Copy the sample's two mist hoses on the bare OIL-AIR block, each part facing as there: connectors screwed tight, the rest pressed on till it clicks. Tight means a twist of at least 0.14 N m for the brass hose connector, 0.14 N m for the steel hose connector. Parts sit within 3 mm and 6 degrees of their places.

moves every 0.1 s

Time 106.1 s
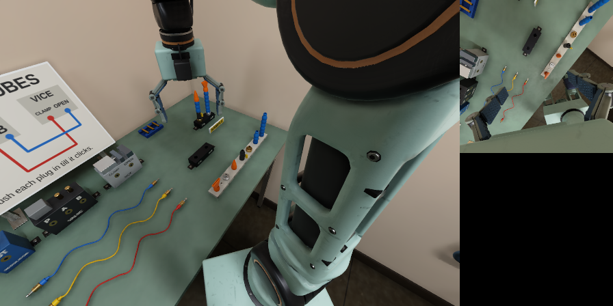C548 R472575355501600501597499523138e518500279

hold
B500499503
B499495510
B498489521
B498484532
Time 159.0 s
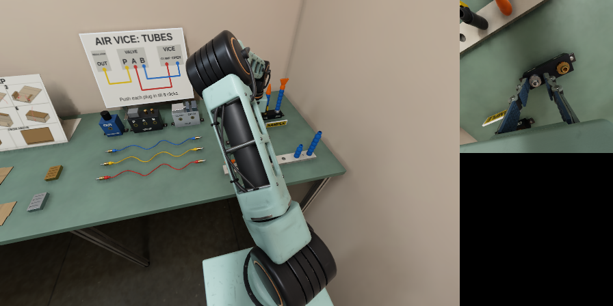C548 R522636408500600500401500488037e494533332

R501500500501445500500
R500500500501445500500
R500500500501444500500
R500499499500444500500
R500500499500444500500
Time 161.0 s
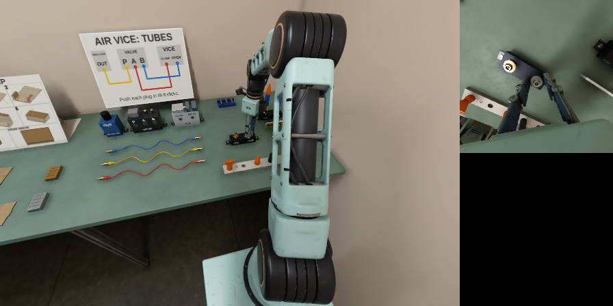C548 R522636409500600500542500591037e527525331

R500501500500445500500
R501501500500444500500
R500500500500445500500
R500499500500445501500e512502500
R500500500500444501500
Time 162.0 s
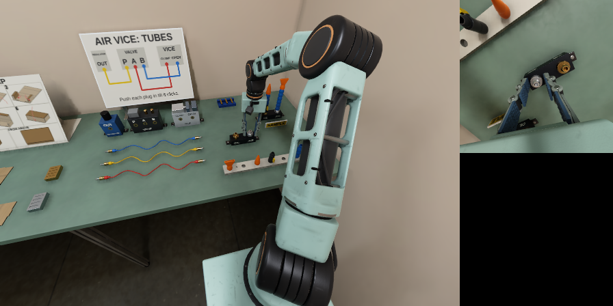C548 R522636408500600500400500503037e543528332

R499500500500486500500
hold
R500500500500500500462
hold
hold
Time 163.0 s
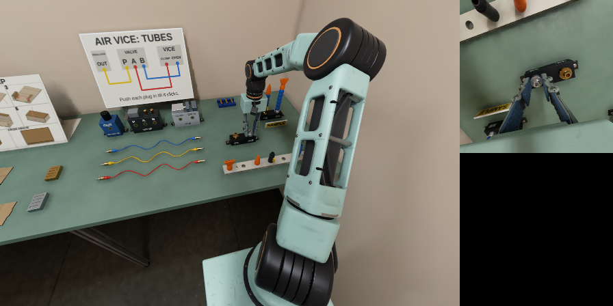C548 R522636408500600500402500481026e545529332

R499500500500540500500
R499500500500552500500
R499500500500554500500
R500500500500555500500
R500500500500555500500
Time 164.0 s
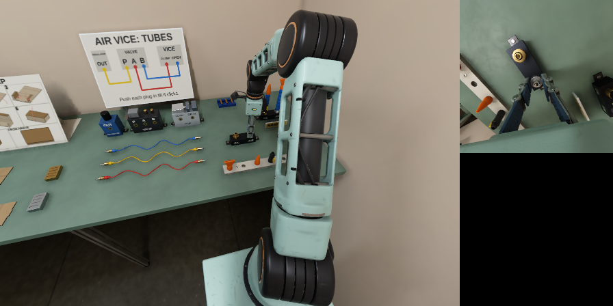C548 R522636409500600500506500600026e530525330

R500500500499555500500
R500500499499555500500
R500500499499554500500
R500500499499555500500
R500500499499555500500
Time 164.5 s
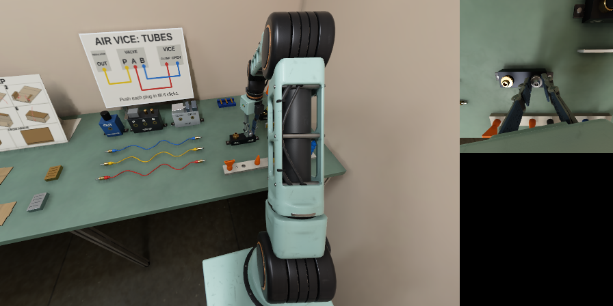C548 R522637409500600501593500537026e522524330

R499500499499555500500
R499500499499555500500
R499500499499554500500
R499500499499554501500
R499500499499555501500
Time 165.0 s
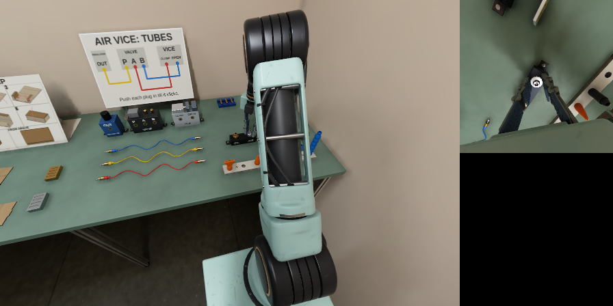C548 R523637409500600500580500440026e514525330

R498500500499555500500
R498500500499554500500
R498500500500554500500
R498500500500555500500
R498500500499555500500
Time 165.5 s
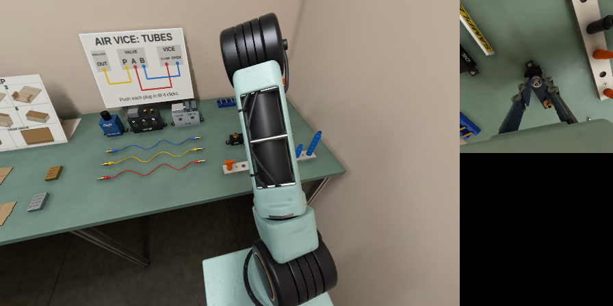C548 R523637408500600500490500401026e506527330

R498500501499555500500
R498500501499554501500
R498500501500548501500
R498500502500541501500
R498500502499538501500
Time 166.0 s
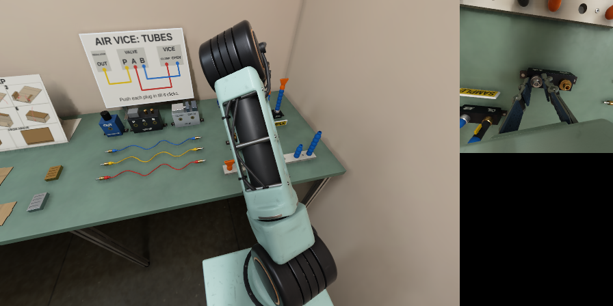C548 R523637408500600500414500448026e499530331

R498500502499536501500
R499500502500525500500
hold
hold
R499500501500501501511
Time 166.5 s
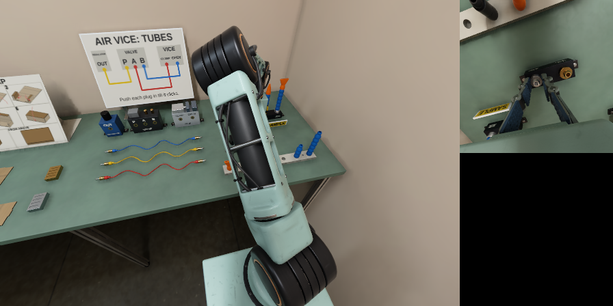C548 R522637408501600500402500481026e496532331

hold
hold
hold
hold
hold
R502493496500491500496
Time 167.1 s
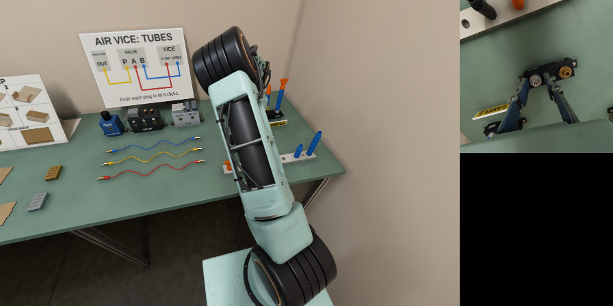C548 R522637409500600500402500482038e496532331

R504487492500481500500
R506486488501472500500
R508490486500465500500
R509492485500462499500
R508494485500462500500
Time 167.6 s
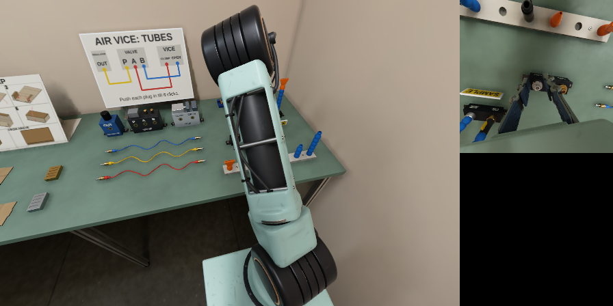C548 R526631402500600500425500434033e502524325

R508495485500462500500
R509495485500462500500
R508495485500462500500
R508495485500462500500
R508495484500462500500
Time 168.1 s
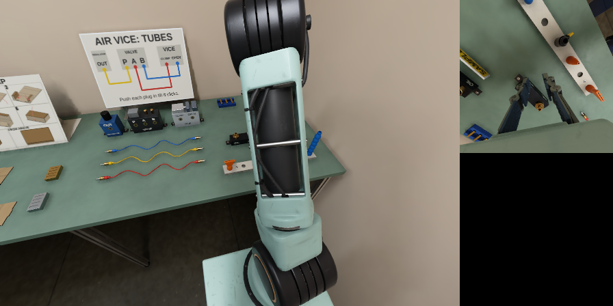C548 R530628394500600500487500401033e510516319

R508495485500462500500
R508495485500462500500
R508495485500462500500
R508495485500462500500
R508495485500462500500
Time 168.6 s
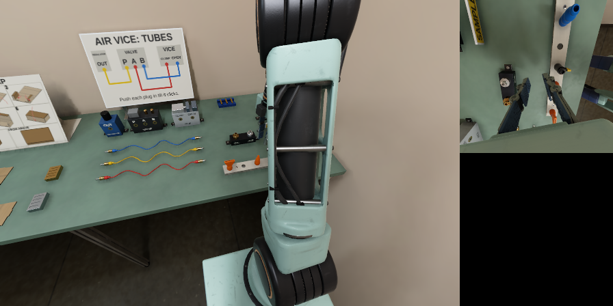C548 R534625386500600500555500416033e517511311

R508495485500461500500
R508495485500462500500
R508495485500462500500
R508496485500462500500
R508497485500462499500
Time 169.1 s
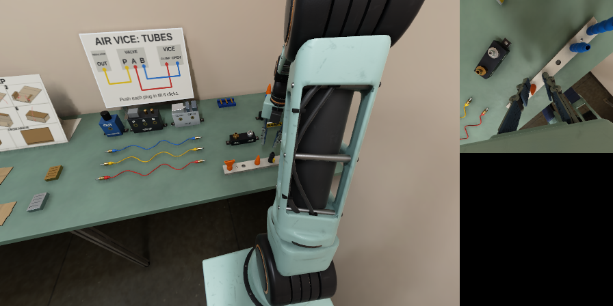C548 R539623378500600500596501474033e523507304

R508499486500463499500
R507503488500469500500
R505507491499478500500
R502506495499488500500
hold
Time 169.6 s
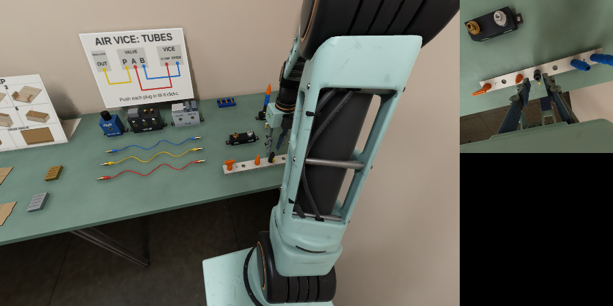C548 R542625372500600500597500522033e525506300

hold
hold
R502510500
R503520500
R502527500
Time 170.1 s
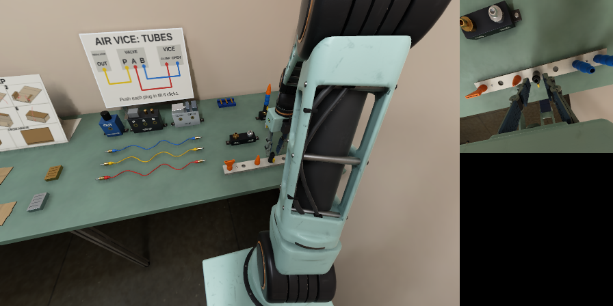C548 R542630372500600500597500522033e526507303

R501528500
R500522500
R500513500
R500505500
hold
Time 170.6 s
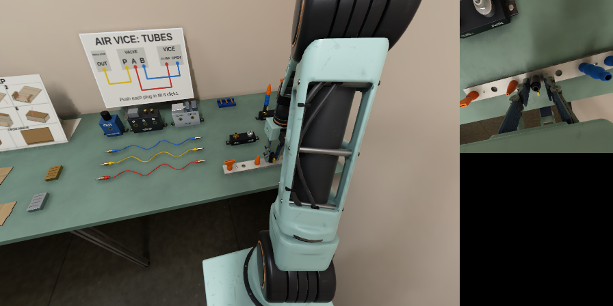C548 R543639372500600500597500522033e526509309

R500500500
R500500500500500500466
hold
hold
hold
hold
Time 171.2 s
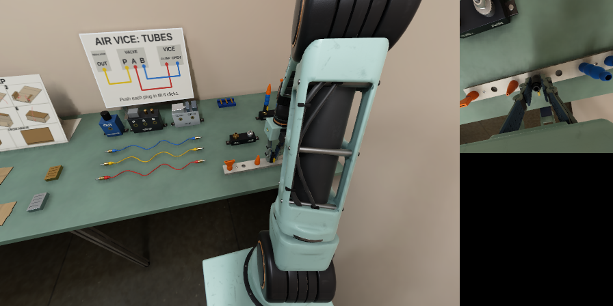C548 R543639372500600500597500522022e526509309

hold
hold
hold
R500486500
R497472502
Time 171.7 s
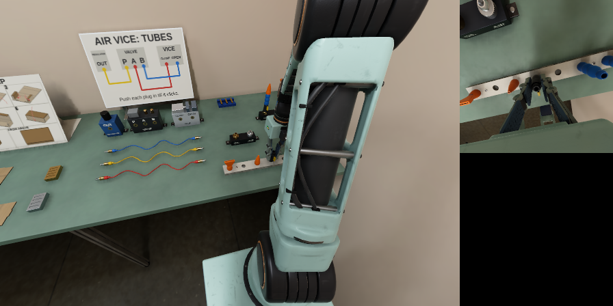C548 R542637372500600500597500522021e526509307

R488465510
R477467520
R468478529
R462491533500500500500
R460499536e483513524
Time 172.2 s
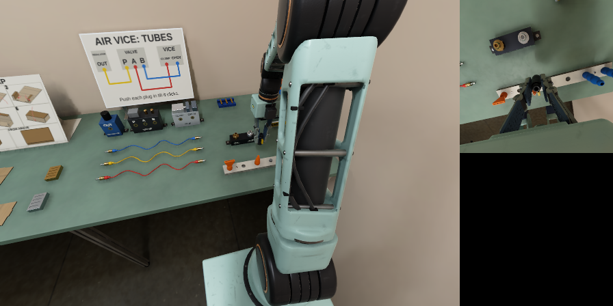C548 R527623386500600499598500522021e522509308

R459499536
R459499535
R461499535
R467500529
R475500521
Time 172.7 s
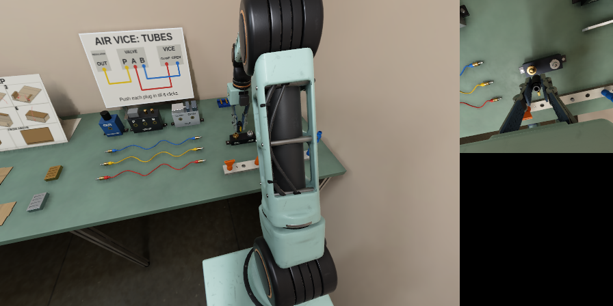C548 R507622403500600499598500522021e513518321

R486500512
hold
hold
hold
hold
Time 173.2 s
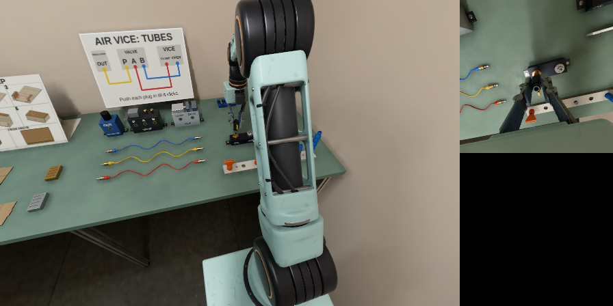C548 R505622405500600500598500522021e511519323

R501509500
R501517500500499500500
R501518500
R500512500
R500509500
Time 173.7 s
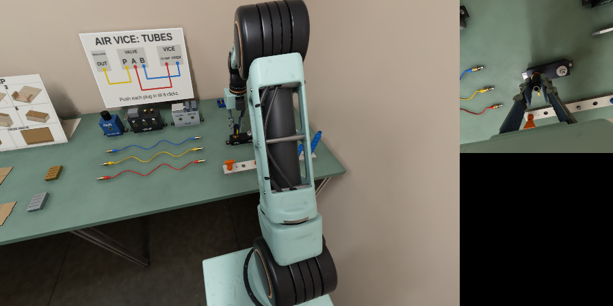C548 R505629405500600500597500523021e511521325

R500509500
R501510500
R501509499
R501513499
R501516499
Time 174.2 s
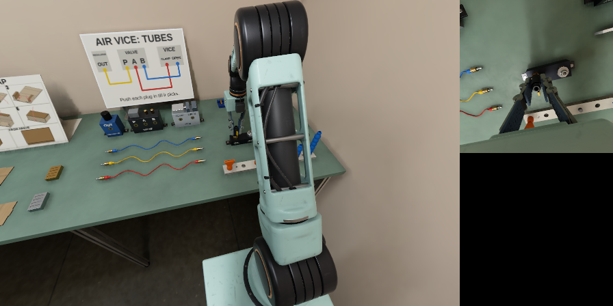C548 R505631406499600501597500523021e511522327

R501516499
hold
hold
R501507500
R501499500
R501497500
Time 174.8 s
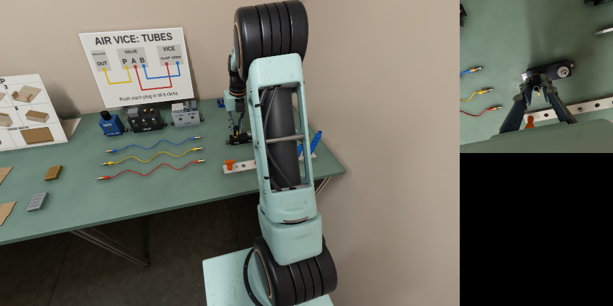C548 R505631405500600500597500523021e511521325

hold
hold
R500500500
hold
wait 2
R500500499500500500512
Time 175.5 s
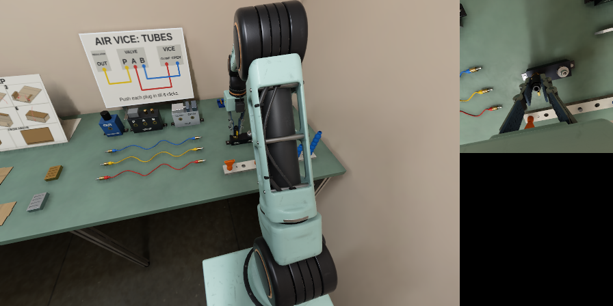C548 R505631405500600500597500523021e511522326

hold
R500500500
hold
hold
hold
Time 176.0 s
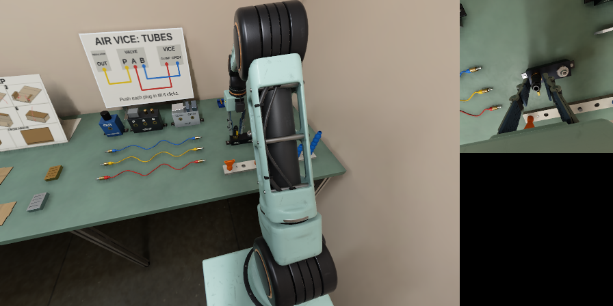C548 R505631405500600500597500523033e511522326

R500485500
R501469500
R502456500
R504452499
R516456496
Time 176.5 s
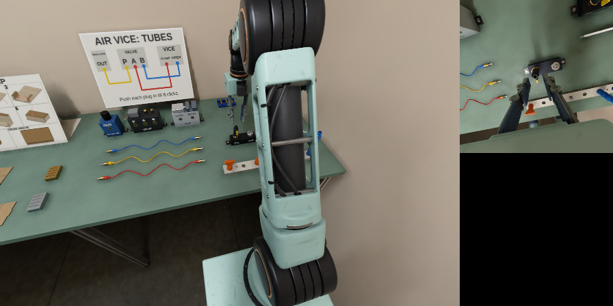C548 R506614405500600501597500523033e513517320

R530465491
R542480489
R548493487
R551500486
R551501486
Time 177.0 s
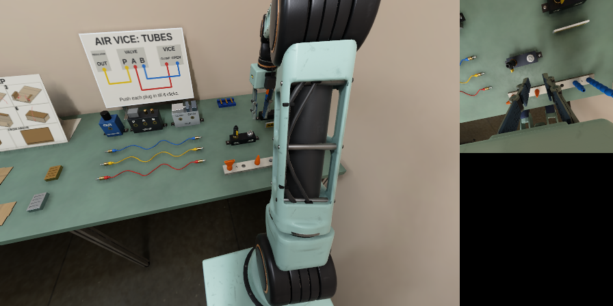C548 R531604398500600500597500523033e521512313

R551501486
R551501486
R551501486
R551501486
R551500487
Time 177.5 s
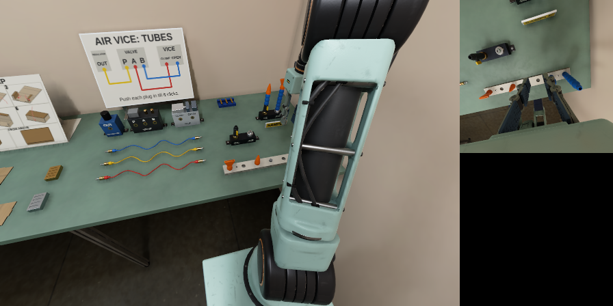C548 R559605390500600500597500523033e529510310

R551500487
R551501486
R549501486
R541500489
R531500492
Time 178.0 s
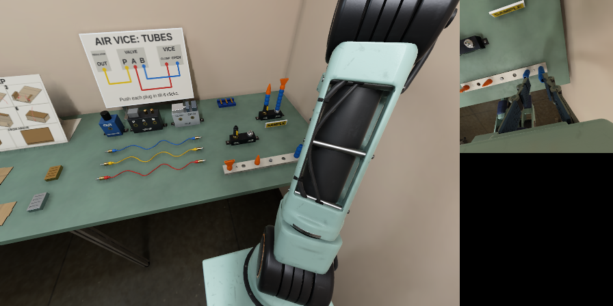C548 R584605383499600500597501523033e538511311

R517501496
R506501498
hold
hold
R500512498
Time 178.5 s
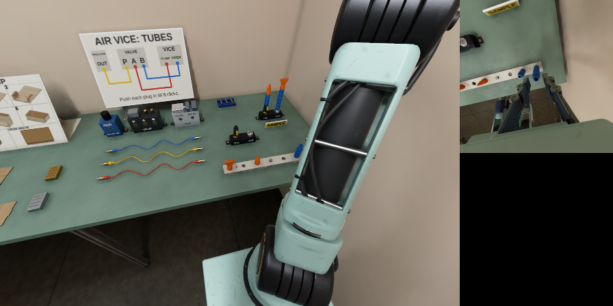C548 R587605382500600500597500523033e540512311

R500526497
R500536498
R500539499
R500531500
R500519500
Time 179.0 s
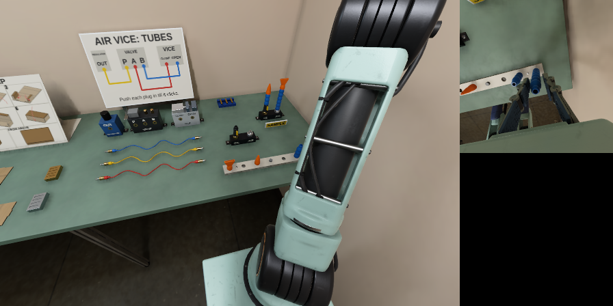C548 R587623381500600499597500523033e541515315

R499509500
hold
hold
R500499500501501500466
hold
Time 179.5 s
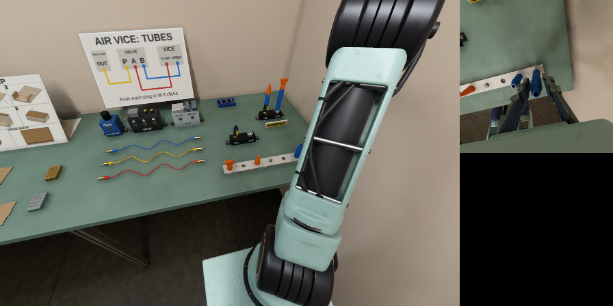C548 R586624381500600500597500522030e541515316

R501500500500500500500
hold
R500500500
hold
hold
hold
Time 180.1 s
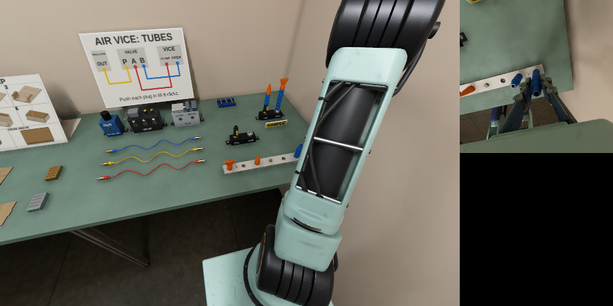C548 R587624381500600500597500523022e541515316

R500488500
R499474500
R497461501
R493457503
R482463508
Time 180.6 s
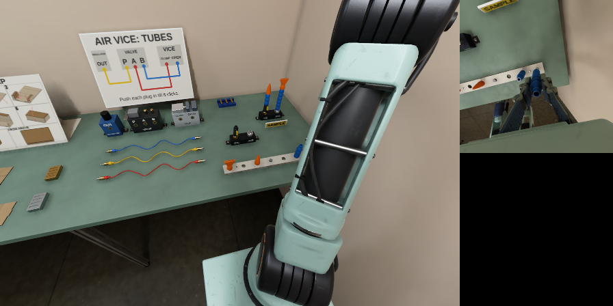C548 R585609382500600500597500522022e539512311

R468474513
R459489517
R455499519
R454504520
R455504520
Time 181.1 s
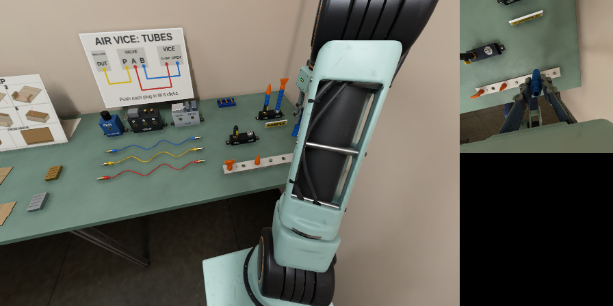C548 R564603391500600500597500522022e532511311

R454505519
R454505519
R455504519
R455504520
R455504520
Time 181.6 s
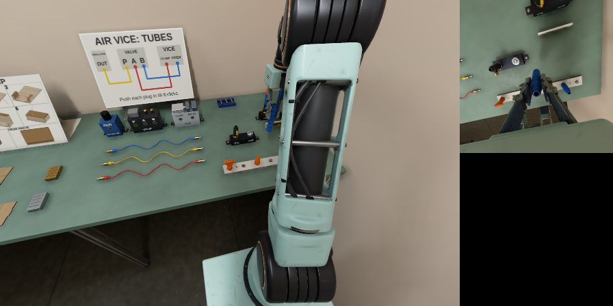C548 R539606402500600500597500522022e525514317

R457504518
R463503515
R472502511
R486501506
R496500502
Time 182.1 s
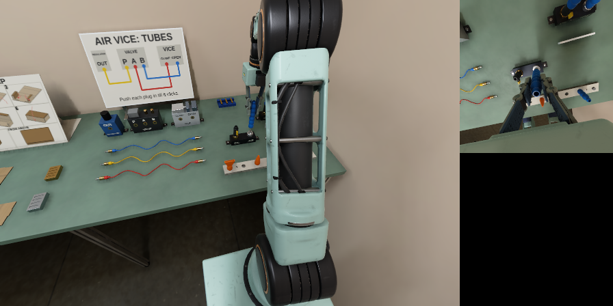C548 R523607409500600500597500522022e519518322

hold
hold
R501510499
R502519499e496504504
R501519500
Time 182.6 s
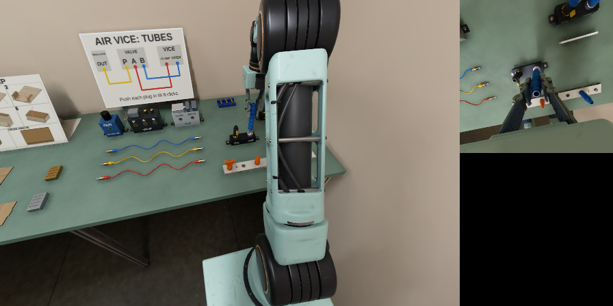C548 R523611409500600500597500522022e518519323

R500514500
R501510499
R500510499
R500509500
R500509500
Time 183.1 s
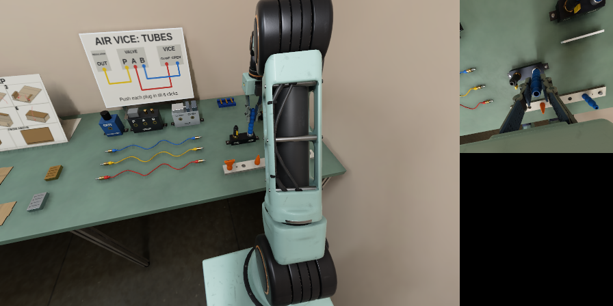C548 R523616409500600501597500523022e518519324

R500513499
R500516499
R500517499
R501516499
hold
hold
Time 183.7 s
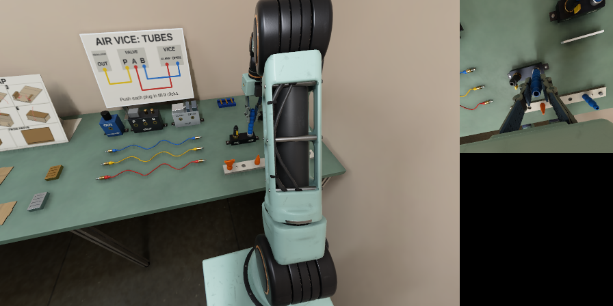C548 R523616409500600501597500523022e518519325

R501507500
R501499501
R501497501
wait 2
R500500500500500500500
hold
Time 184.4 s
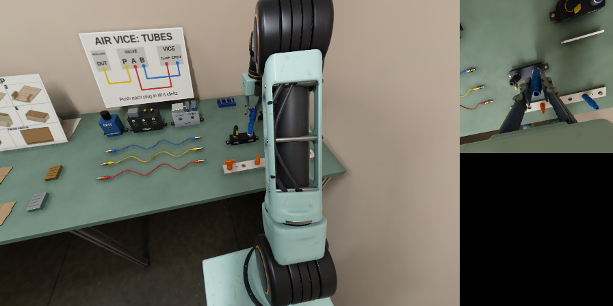C548 R523616409500600501597500523022e518519324

hold
hold
R500500500500500500512
hold
hold
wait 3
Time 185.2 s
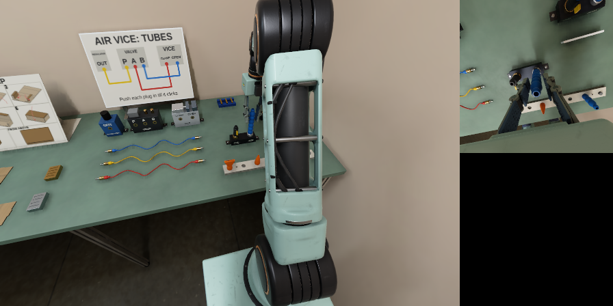C548 R523616409500600501597500523034e518519324

R501485500499500500500
R501468501
R502455500
R505453497
R518466489
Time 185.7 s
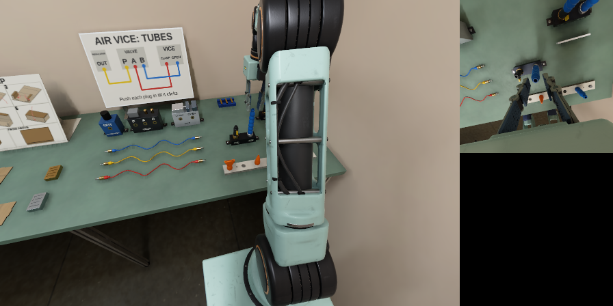C548 R523602409500600500597500522034e519517320

R532486480
R540507476
R541520475
R540526475
R540525475
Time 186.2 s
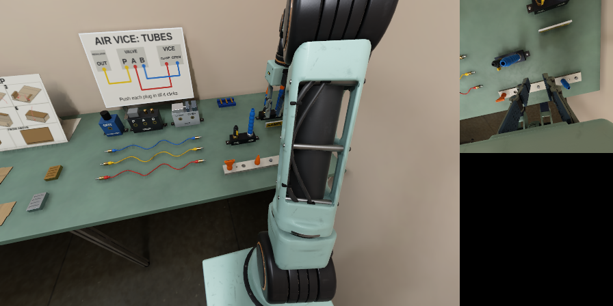C548 R544602396500600500597500523034e525511312

R541525475
R541525476500501500500
R541526475
R539525476
R533521479
